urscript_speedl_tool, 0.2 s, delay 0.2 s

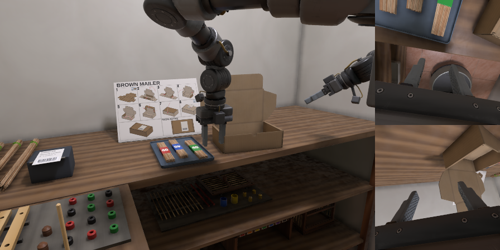R 504 177 984, -65 57 50, -61 0 -79, 79. L 77 270 767, -3 99 11, 95 0 32, 49. Base. Camera 362, -1 26 96, 100 4 0

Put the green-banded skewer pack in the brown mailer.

speedl(in_tool([0.000, 0.000, 0.000, 0.00, 0.00, 0.00]), a=5) # right
rq_move(72) # right
speedl(in_tool([-0.004, -0.001, -0.001, 0.00, 0.00, 0.00]), a=5) # left
rq_move(141) # left
set_base([0.119, 0.000, -0.01])
